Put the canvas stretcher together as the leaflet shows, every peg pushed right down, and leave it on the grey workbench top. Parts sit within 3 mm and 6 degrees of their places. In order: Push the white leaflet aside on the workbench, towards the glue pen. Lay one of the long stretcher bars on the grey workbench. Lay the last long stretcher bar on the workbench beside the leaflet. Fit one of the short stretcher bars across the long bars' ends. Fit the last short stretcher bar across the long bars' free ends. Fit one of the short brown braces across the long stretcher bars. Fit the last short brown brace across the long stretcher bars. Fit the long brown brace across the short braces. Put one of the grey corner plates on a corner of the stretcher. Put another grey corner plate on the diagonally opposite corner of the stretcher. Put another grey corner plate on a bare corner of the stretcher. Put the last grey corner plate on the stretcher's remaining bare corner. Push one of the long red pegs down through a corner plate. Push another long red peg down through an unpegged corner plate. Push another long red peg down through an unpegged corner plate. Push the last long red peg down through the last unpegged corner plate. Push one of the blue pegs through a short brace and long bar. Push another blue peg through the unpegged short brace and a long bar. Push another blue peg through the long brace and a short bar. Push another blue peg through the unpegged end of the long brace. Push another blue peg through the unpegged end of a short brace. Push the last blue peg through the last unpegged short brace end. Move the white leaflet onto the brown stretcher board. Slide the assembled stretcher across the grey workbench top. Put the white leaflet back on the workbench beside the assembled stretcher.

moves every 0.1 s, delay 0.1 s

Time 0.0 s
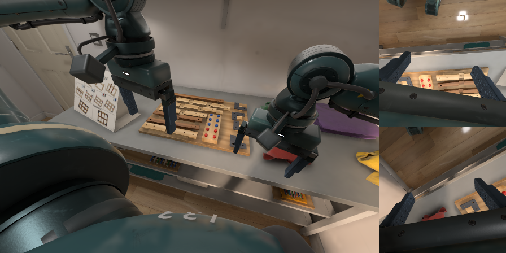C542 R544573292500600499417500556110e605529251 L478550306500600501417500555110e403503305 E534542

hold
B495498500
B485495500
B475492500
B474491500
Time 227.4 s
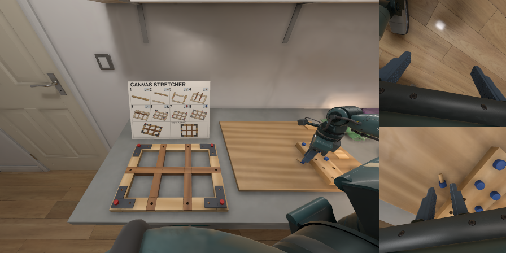C539 R624617332500600499570501572026e628543260 L413739191500600500406500465110e415609184 E480539

R500515501
R500518500
R500516500
R500509500
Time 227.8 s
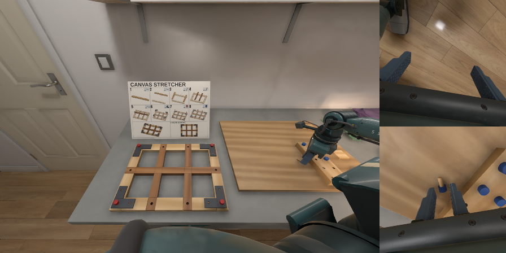C539 R624622332500600499570501572026e628543262 L413739191500600500406500465110e415609184 E480539

hold
hold
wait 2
R500500500500500500474
hold
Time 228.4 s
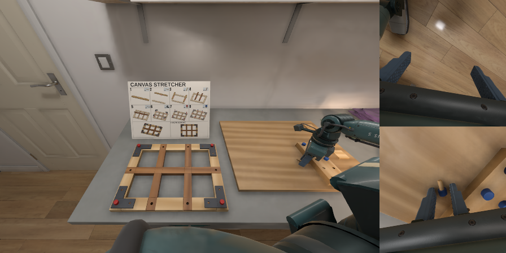C539 R624624332500600499570501572026e628543262 L413739191500600500406500465110e415609184 E480539

hold
hold
hold
hold
R500493500
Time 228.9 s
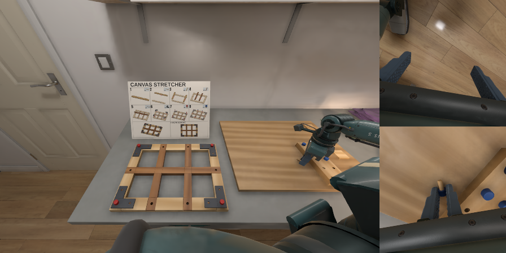C539 R624624332500600499570501572014e628543262 L413739191500600500406500465110e415609184 E480539

R500481500e501503492
R494471500500499500500
R484468500500497500500
R480484499500496499500
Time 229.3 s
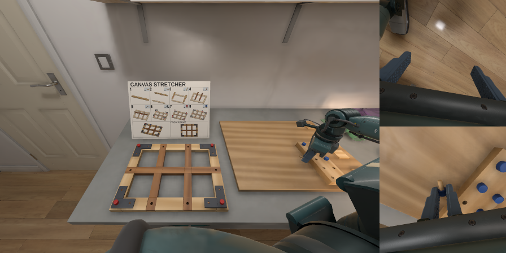C539 R623617332500600500569501572014e628544260 L413739191500600500406500465110e415609184 E480539

R485514500
R491531500
R496530500500500501500
R499519500
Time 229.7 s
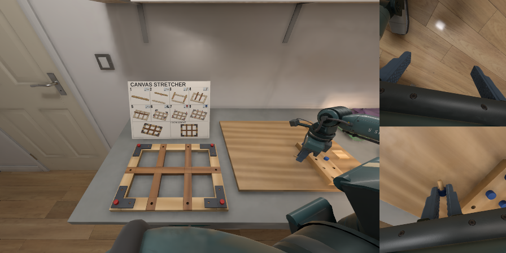C539 R617619332501600499567500574014e628543261 L413739191500600500406500465110e415609184 E480539

R500508500
hold
hold
hold
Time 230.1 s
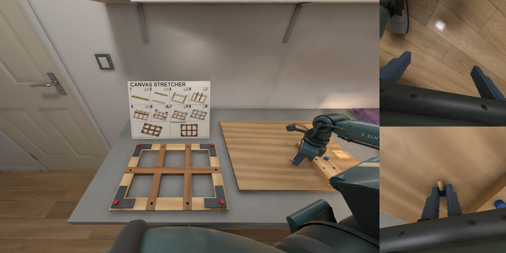C539 R616624332500600500567500574014e628543263 L413739191500600500406500465110e415609184 E480539

R500500500500500500516
hold
hold
hold
hold
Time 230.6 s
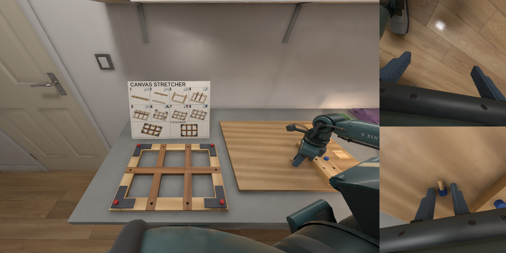C539 R616624332500600500567500574030e628543263 L413739191500600500406500465110e415609184 E480539

hold
R500493500
R500481500
R500474500e501503492
R501475500
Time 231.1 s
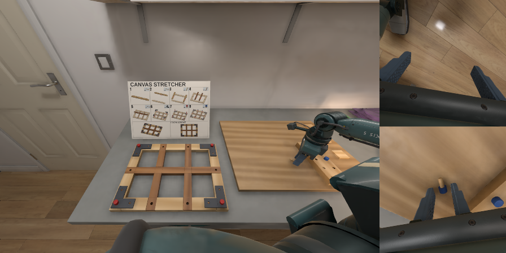C539 R616621332500600500567500574030e628543262 L413739191500600500406500465110e415609184 E480539

R500483500
R500493500
hold
hold
